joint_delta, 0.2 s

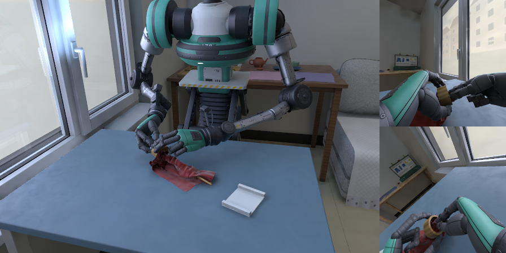R joints -12 31 -30 124 -33 -44 137, 439 -100 67, 63 65 -43, 66 -74 -15, 0, tips 14 39 125, 23 48 125, 6 58 127, -10 41 58, -22 41 52. L joints 12 27 -46 99 -23 4 84, 450 -71 67, 25 -82 -52, -79 14 -60, 46, tips 14 -16 124, 23 -77 125, 6 -77 125, -11 -43 56, -22 -42 51. Torso joints 263. Base. Camera 1180 264 478, -88 -29 -39, -30 95 -3

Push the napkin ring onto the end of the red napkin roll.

R496508507505507502500500t501508498i499498500m500493497r500501501l501500500 L500501500501500500500485t502483497i499509498m501509498r501501500l501501501 B500500500
